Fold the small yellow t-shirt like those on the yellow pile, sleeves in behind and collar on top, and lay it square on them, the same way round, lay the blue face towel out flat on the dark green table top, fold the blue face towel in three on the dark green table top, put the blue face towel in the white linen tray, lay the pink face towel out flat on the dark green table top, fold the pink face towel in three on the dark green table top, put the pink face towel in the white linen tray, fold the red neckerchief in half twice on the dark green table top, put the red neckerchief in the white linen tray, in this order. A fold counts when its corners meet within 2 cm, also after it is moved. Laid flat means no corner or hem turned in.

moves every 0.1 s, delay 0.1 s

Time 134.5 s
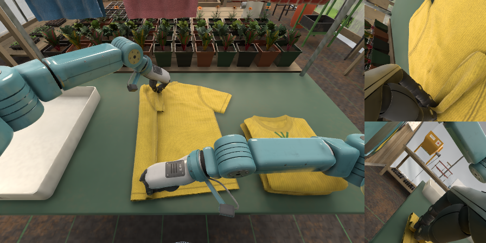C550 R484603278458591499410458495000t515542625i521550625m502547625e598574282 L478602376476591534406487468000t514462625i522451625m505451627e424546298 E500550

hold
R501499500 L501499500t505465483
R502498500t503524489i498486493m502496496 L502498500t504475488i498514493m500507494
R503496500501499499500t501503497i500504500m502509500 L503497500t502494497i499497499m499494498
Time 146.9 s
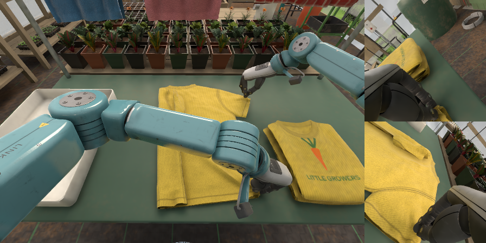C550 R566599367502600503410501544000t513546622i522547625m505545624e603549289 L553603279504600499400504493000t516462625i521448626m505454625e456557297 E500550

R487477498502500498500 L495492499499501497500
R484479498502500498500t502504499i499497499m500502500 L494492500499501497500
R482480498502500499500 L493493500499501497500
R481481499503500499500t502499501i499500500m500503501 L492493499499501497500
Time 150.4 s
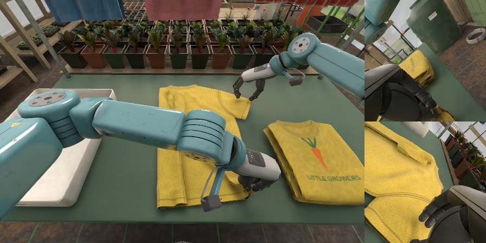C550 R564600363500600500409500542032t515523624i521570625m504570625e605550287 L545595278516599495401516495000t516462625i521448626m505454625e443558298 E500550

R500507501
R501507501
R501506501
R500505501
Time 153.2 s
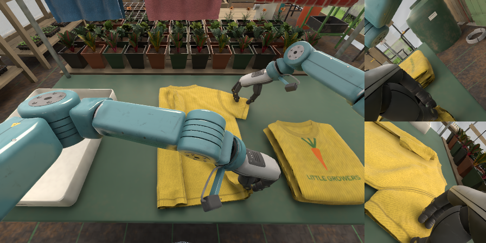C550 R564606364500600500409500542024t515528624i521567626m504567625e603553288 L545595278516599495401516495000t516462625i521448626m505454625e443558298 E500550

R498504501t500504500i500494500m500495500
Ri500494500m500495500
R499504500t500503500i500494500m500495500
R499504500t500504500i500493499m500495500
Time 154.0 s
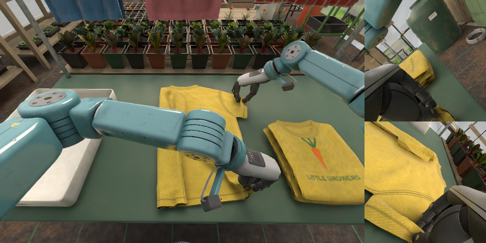C550 R562606365500600500409500542005t515534625i521554626m504555625e602553289 L545595278516599495401516495000t516462625i521448626m505454625e443558298 E500550

R498504500t500506500i500494499m500495500
Rt500501500m500494500
R500504500t500501499m500494500
Rt502517494i499491496m501495497
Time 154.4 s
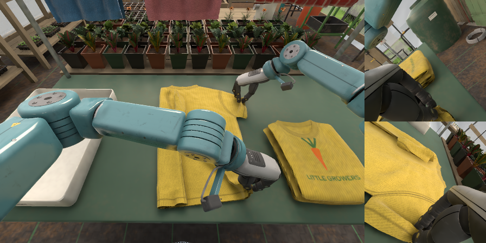C550 R562605365500600500409500542000t515535626i521549625m504551626e601553289 L545595278516599495401516495000t516462625i521448626m505454625e443558298 E500550

Rt503529489i498484493m501493495
Rt505537483i497478489m501491493
hold
hold
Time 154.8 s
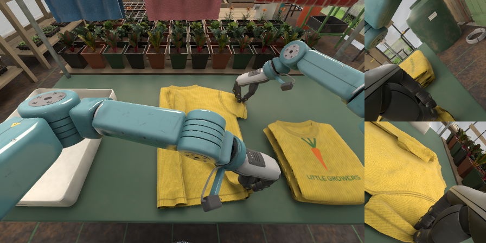C550 R562606365500600500409500542000t514538625i521548625m503548624e601553289 L545595278516599495401516495000t516462625i521448626m505454625e443558298 E500550

Rm503493496
hold
hold
Rm500491495
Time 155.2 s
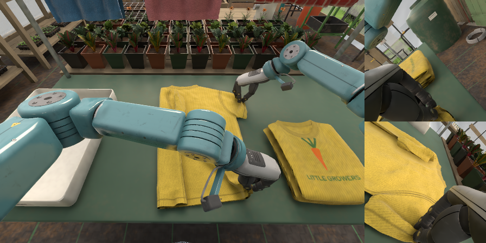C550 R562606365500600500409500542000t515538625i521548625m506549625e601553289 L545595278516599495401516495000t516462625i521448626m505454625e443558298 E500550

hold
R500502500
R499496499501500499500
R498488499502501499500
R495478499503501498500
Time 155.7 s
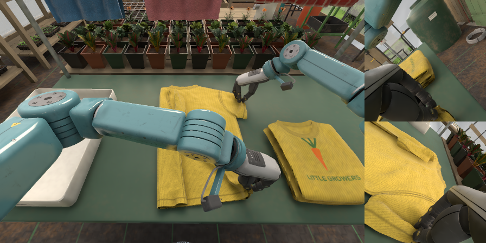C550 R561605365501600500409501542000t516538625i521548625m507549625e602552289 L545595278516599495401516495000t516462625i521448626m505454625e443558298 E500550

R491472500503500498500
R488472499503500498500
R486474499503500498500
R483476499503500498500
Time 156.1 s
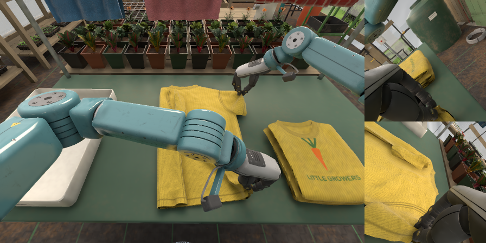C550 R558594365504600505410501543000t516538625i521549625m507549625e604548288 L545595278516599495401516495000t516462625i521448626m505454625e443558298 E500550

R479477499502500498500
R476480498502500497500
R476482498503500497500e493486505
R474484498503500498500 L499500500500500499500
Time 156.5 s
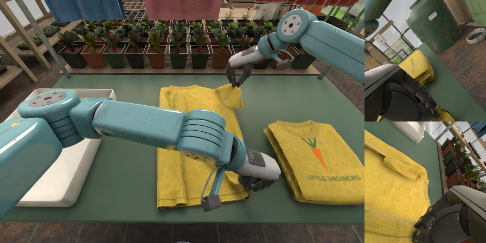C550 R550585364507599509410503543000t516538625i521549625m507549625e602543290 L545595278516599495401516495000t516462625i521448626m505454625e443558298 E500550

R473486498503500498500 L497499500500501498500
R472489498503500498500 L493497500499501497500
R470490498503500498500 L488495500499501496500
R470494498503500498500 L485496499499501496500
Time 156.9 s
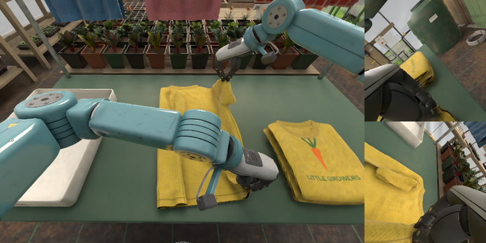C550 R538579364511599513410504543000t516538625i521549625m507549625e598539292 L544595278519598495402519496000t516462625i521448626m505454625e441559298 E500550

R470497498503500498500 L484498499499501496500
R470499498503500498500e483493507 L485499499499501496500
R469501498503500498500 L486500499498501496500
R469503497503500498500 L486502499498502496500
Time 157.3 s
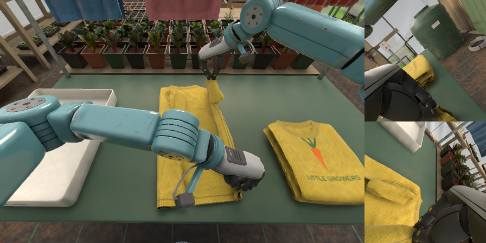C550 R526577363514597518410505544000t516538625i521549625m507549625e591536295 L537594278525597493403525497000t516462625i521448626m505454625e431561296 E500550

R470506498503500498500 L486503499499502496500
R472510498503500497500 L487504499499501496500
R473514498503500497500 L488506499499501496500
R475517498503500498500 L489507499499501496500
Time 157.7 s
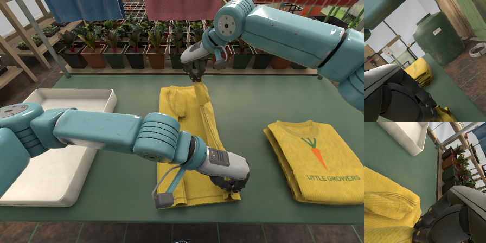C550 R513579362517596522410506544000t516538625i521549625m507549625e582536298 L532595277530595491405530499000t516462625i521448626m505454625e423563294 E500550

R477520499504500498500 L489508499498501496500
R481523499504500497500 L491509500498501496500
R484525498504500497500e487507502 L493511500499502495500
R488526498503500498500e489507502 L495511500499501495500
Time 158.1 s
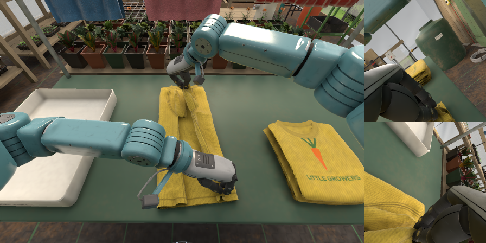C550 R503588362521594526411508545000t516538625i521549625m507549625e575539300 L527598277536592488407536499000t516462625i521448626m505454625e416566290 E500550

R492525499503500498500 L496510500499501496500e492503495
R496520499 L497508500499501497500e495500498
R499513500501500499500 L499505500e497500499
R499506500501500499500 L500503500
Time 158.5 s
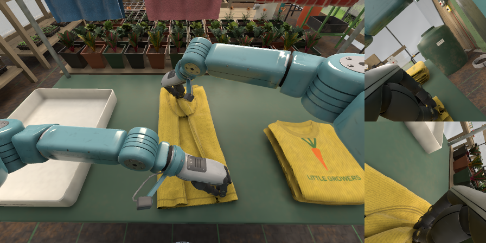C550 R499597361524592530411508545000t516538625i521549625m507549625e571542300 L526602276542590486409542501000t516462625i521448626m505454625e412568288 E500550

hold
hold
hold
R501501500 L499500500
R501502500 L497501500
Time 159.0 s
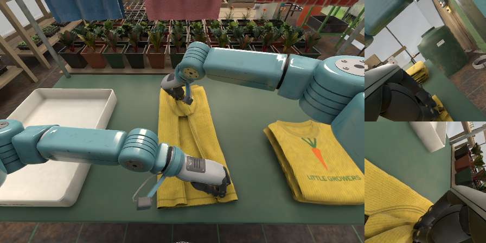C550 R499599361525592531411509545000t516538625i521549625m507549625e570543300 L526602276542590486409542500000t516462625i521448626m505454625e412568287 E500550

R500502500 L496501500
R500502500 L496501499
L496500499
R500502500 L496501499
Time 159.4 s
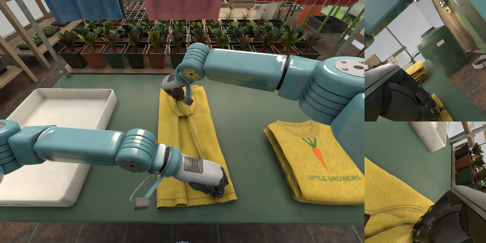C550 R499600361525592531411509545000t516538625i521549625m507549625e571543300 L524603276542590486409542501000t516462625i521448626m505454625e411568287 E500550

hold
hold
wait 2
R499499500t503531485i497481490m498492495 L499499500t503468485i498520490m500508495
R497498500499500500500t501515493i499496497m498501498 L498497500t501485493i499506496m500497498
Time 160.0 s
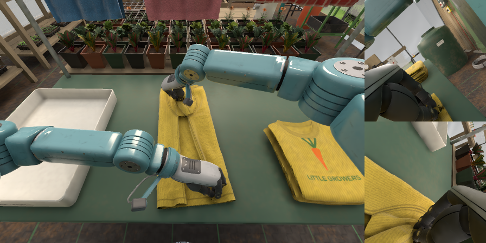C550 R499600361525592531411509545000t516538625i521549625m507549625e570544300 L523603276542590486409542501000t516462625i521448626m505454625e410567286 E500550

R496496499t500496499i499511500m498512500 L498496501499500501500t500504498i500491499m499486500
R496495499500500501500t499488500i499516501m498516501 L497495501499500502500t499512500i500484501m499480502
R496495499500500502500t500485501i499517500m499516502 L497494500500500503500t499515501i500486500m500482501
R496495499500500502500t500490501i500510500m499508501 L497493500500500503500t499510501i500492500m500490500
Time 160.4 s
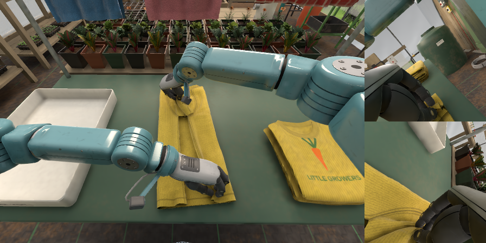C550 R498599361524592530411509545007t515536624i521558625m505559624e569543300 L522601276541590485409541500008t516464623i521440625m504442625e409566287 E500550

R495494499500500502500t500497500i500503499m500502500 L497494501500500503500i500499499m500498499
R495495499500500502500i500499500 L496494501500500503500i500501500m500501500
R496495500500500502500 L496494501500500503500t500499500
R496496500 L497495501t500499500i500501500
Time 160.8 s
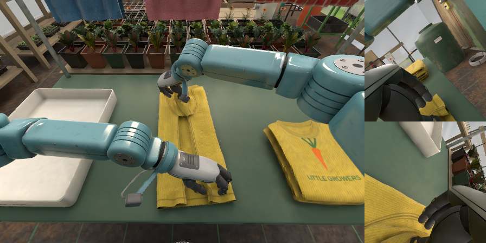C550 R496597360522593530411506545025t515527624i521567625m504567625e569543300 L521599277536592485407537500026t515473624i521433625m504433625e409563288 E500550

R497496500 L498496501500500501500
R498497499500500501500 L498497501
L499499500500500501500
R500500500 L500500500
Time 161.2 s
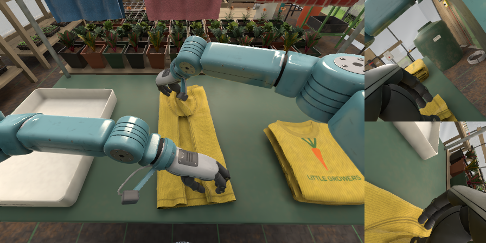C550 R494595360520593530411505545024t515527624i521566625m504567625e569542300 L519597277535593485406535500024t515473624i521434625m504433625e408561288 E500550

hold
hold
R503497500500502501500t500497500i500503500m500503500 L491494503501498502500t500503500i500497500m500497500
R506493501500505502500t500496500i500504500m500504500 L481487506502496504500t500504500i500496500m500496500
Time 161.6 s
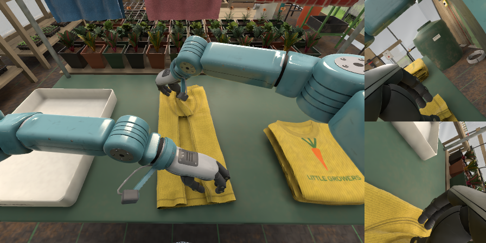C550 R494595360520593530411504545024t515527624i521566625m504567625e569542300 L519597277534593485406534500024t515473624i521434625m504433625e409561289 E500550

R510488502500507504500 L472481512503494505500
R512487502500508505500 L466479518504492507500
R514488503500508505500 L464480523504492508500
R514489504499508505500 L465483526504492508500
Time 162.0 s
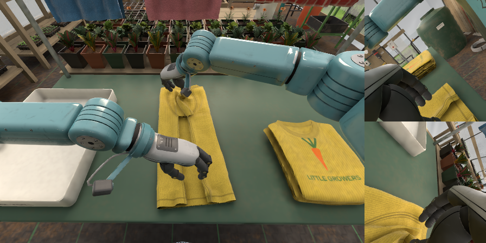C550 R499590361517594528416499554032t515523624i521570625m504571625e573541300 L506589283526596494404526492032t515476624i521430625m504430625e399553285 E500550

R514490504499508505500 L467487528503491507500
R514492504499509505500 L470490529503489507500e484483487
R513494504499509505500 L472494528502487506500e486486487
R512495505499509505500 L474496528501486504500e487491487
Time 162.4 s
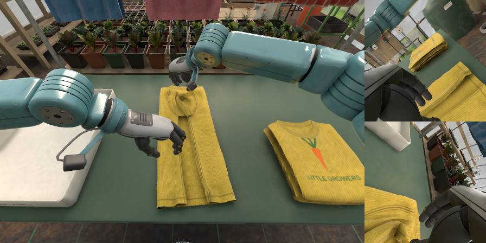C550 R505586363513596525424493565032t515523624i521570625m504571625e579540299 L492584296517599501404517479032t515476624i521430625m504429625e390544279 E500550

R511496505499508505500 L475497531501485503500e489494489
R512496506498508505500 L474497534501485504500
R513496506498509505500 L475498536501485504500
R512496506499509505500 L476497538501484504500
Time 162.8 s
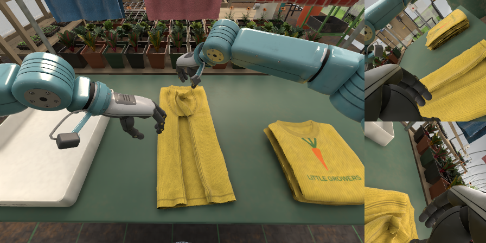C550 R509584365509597521433490574032t515523624i521570625m504571625e583540298 L480582309511599505410512458032t515476624i521430625m504429625e385541274 E500550

R512497506499508506500 L479498538501484504500
R512497507498508506500e507498498 L482498538501485504500
R511498507498509505500 L488499537501485504500
R510498506499509504500 L492499537501485503500
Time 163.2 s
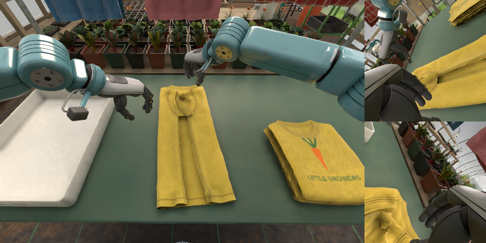C550 R514583367503598518444486582032t515523624i521570625m504571625e586541297 L472581326504600508421508439032t515476624i521430625m504429625e386540274 E500550

R509500506499508503500 L496500536501484502500e515496515
R509501506499507502500 L500500535501484500500e514497514
R508501506499507502500 L501501534501484499500e516499515
R508501505499506501500 L502502533500485499500
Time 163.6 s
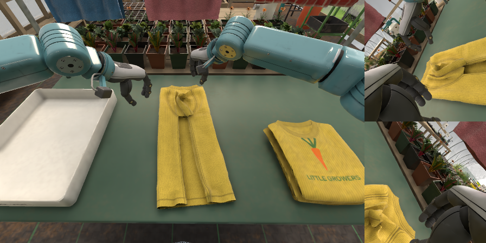C550 R518583370501599517455485588032t515523624i521570625m504571625e587541297 L470581341500600509438507422032t515476624i521430625m504429625e391539280 E500550

R507501505499506501500 L503503533500485499500
R507501506500507501500 L504503533501484499500
R506502506500507501500 L505504533501484498500
R506503506499507501500 L507504533501485498500
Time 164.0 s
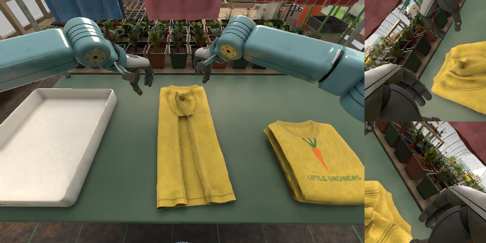C550 R521583372501599516464485592032t515523624i521570625m504571625e587541297 L471582356500600509458508410032t515476624i521430625m504429625e400539287 E500550

R505504505499506501500 L509504531501485499500
R505503504499505501500 L510504528501487499500
R504503503499504501500 L509504521500490499500e523498511
R502502503500503500500 L506502515500493500500
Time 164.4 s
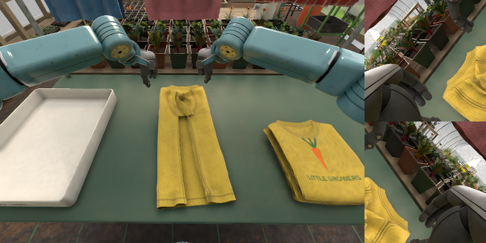C550 R524585374500599514473487595032t515523624i521570625m504571625e587542297 L475584368501600508477508403032t515476624i521430625m504429625e411541293 E500550

L503500508501496500500
hold
hold
hold
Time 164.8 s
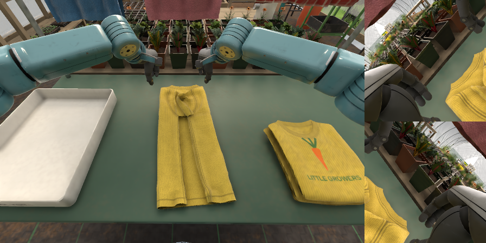C550 R524585375501599514474486596032t515523624i521570625m504571625e586542297 L476585371500600509482509402032t515476624i521430625m504429625e416540295 E500550

R500504503499499500500t500501500i500499500m500499500 L503505504t500498500i500502500m500501500
R499509507498498500500t501507499i500495499m500498499 L506510508499501500500t501493499i500504499m500502499
R498515511496496500500t500502500i500497500m500498500 L509516511498503501500t500497500i500502500m500502500
R498518513495495500500t500503500i500497500 L511518513498504500500t500497500i500502500m500501500
